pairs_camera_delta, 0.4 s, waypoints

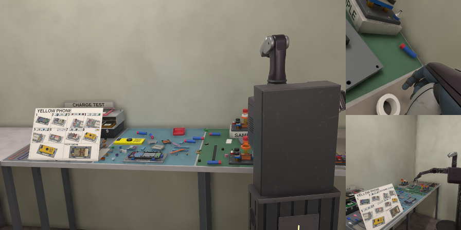R 676 94 1904, 6 96 26, -26 -24 94, 36, tips 13 6 105, 13 72 106, 5 37 62, -8 34 55, -18 33 50. Base. Camera 669, -5 -96 -26

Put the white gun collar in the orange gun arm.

position x=+2 y=+25 z=+6 grip=+1 thumb thumb_x=+0 thumb_y=+0 thumb_z=+0 index index_x=+0 index_y=+0 index_z=+0 middle middle_x=+0 middle_y=+0 middle_z=+0 ring ring_x=+0 ring_y=+0 ring_z=+0 little little_x=+0 little_y=+0 little_z=+0 | base forward=+0 left=+0 turn_left=+0.0
